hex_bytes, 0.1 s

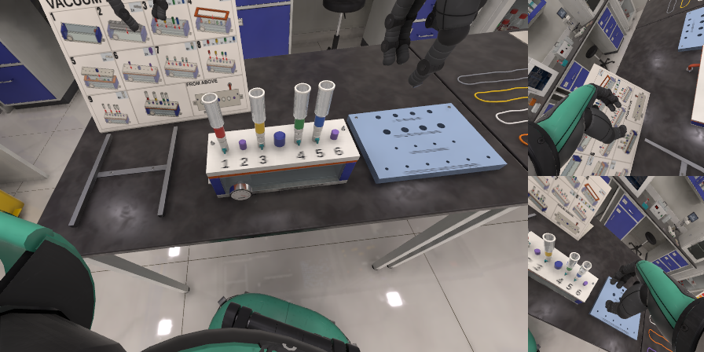R 164 150 259, 1 100 0, -14 0 99, 32, tips 15 23 125, 24 70 126, 6 70 125, -10 40 66, -21 38 59. L -210 143 433, 0 100 0, -60 0 -80, 36, tips 15 -21 124, 24 -72 125, 7 -73 125, -10 -40 66, -22 -39 59. Base. Head 17 46. Camera 1230, -5 83 56, 100 5 0

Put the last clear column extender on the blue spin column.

7227837EF7F980184FAAF8008008008008008008008008008008008008008008008008008008008008009FD800800800800800800800800800800800800800800800800800800800800
